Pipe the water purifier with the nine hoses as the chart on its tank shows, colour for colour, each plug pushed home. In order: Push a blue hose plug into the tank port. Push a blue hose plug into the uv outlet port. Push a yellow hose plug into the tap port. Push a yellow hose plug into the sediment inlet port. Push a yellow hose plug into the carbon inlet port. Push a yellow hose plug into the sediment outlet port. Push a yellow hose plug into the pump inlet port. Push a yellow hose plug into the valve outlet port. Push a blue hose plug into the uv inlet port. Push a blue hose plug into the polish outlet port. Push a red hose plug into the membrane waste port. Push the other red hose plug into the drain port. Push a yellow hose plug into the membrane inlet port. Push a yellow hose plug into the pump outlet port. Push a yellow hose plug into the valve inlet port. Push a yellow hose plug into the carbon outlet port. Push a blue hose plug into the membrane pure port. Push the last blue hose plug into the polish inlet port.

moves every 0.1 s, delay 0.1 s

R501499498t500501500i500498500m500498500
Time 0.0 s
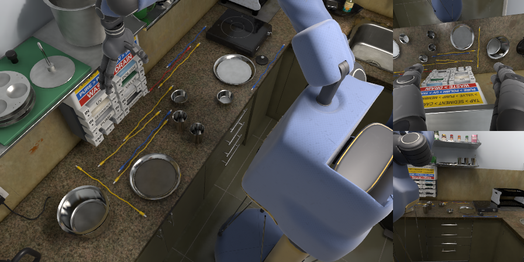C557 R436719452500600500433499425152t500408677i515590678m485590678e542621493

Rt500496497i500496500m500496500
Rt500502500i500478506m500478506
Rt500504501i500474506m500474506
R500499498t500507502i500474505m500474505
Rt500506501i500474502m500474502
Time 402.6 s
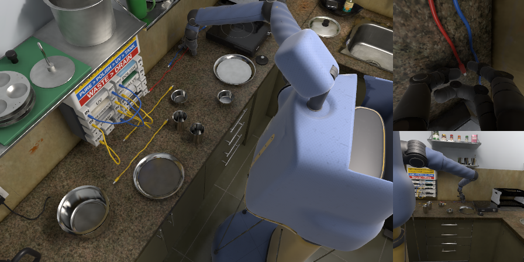C557 R487875652495588546451457576000t500493666i515528678m485475619e590755586

Ri500483498
Rt500497501i500483497
Rt500498497i500482495
Rt500496498i500481494
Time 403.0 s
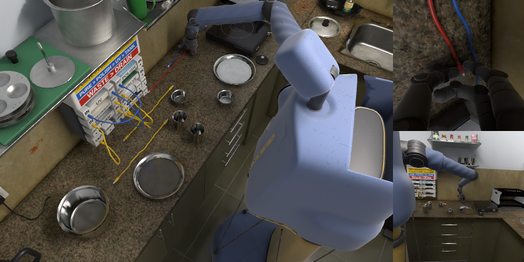C557 R487875652494588546451457576000t500490668i515517677m485475619e590755586

Rt500497497i500480492
Rt500502496i500480491
Rt500509494i500479490
Rt500516492i500480490
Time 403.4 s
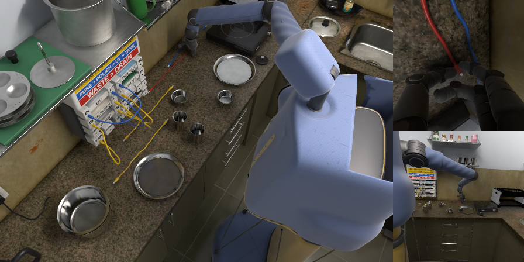C557 R487874652494588547452457576000t500485666i515509675m485475619e590754586

Rt500522490i500480490
Rt500524489
R501501498t500525488
Rt500526486i500480491
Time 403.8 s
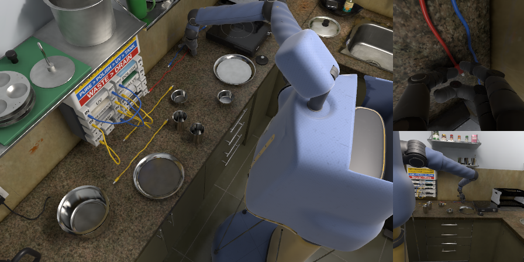C557 R487875652494588547451457576000t500490668i515511675m485475619e590755586

R500500499500500499500t500524487i500480491
Rt500520489i500479491
Rt500514491i500479491
R501500499
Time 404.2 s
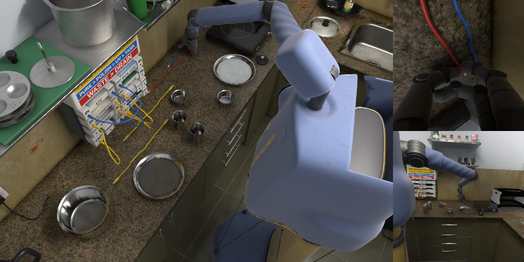C557 R487875652495588546451457576000t500494669i515515676m485475619e590755586

hold
R501499499
R501495498
R502490496
R505482491500499500500
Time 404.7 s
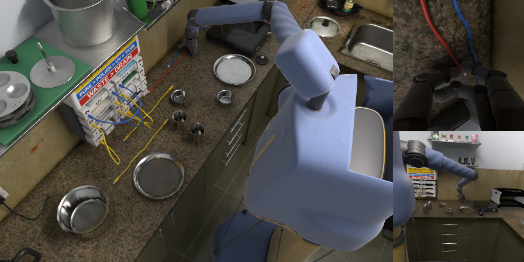C557 R487874652495588546451457576000t500494669i515515676m485475619e591754586

R508476487
R512472483499499501500
R513472481499498501500
R517469478499498500500
